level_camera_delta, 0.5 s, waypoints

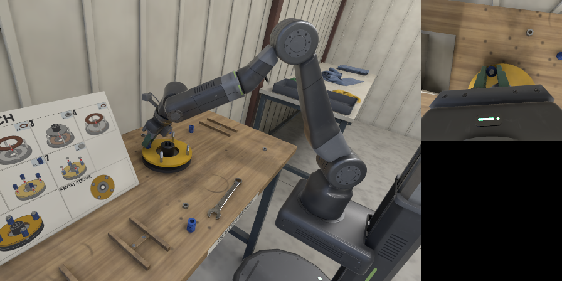R -167 473 774, -42 89 17, 38 0 93, 22. Base. Camera 536, 7 49 87, 99 -13 0

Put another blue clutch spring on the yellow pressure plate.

R501496500500500500513 B500500500
